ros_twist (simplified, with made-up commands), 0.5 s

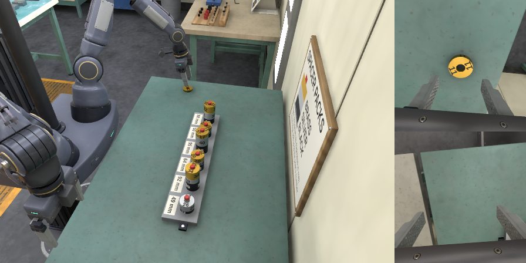R 311 -431 1063, 0 0 -100, 0 100 0, 110. L 409 430 911, 21 0 -98, -1 100 0, 65. Base. Camera 670 -739 1666, -13 73 -67, 98 19 1

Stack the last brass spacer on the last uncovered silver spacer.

right_twist: {linear: {x: 0.000, y: 0.000, z: 0.000}, angular: {x: 0.00, y: 0.00, z: 0.00}}
right_gripper: {position: 0.110}
left_twist: {linear: {x: 0.000, y: 0.000, z: -0.074}, angular: {x: 0.00, y: 0.00, z: 0.00}}
left_gripper: {position: 0.056}
cmd_vel: {linear: {x: 0.000, y: 0.000}, angular: {z: 0.000}}
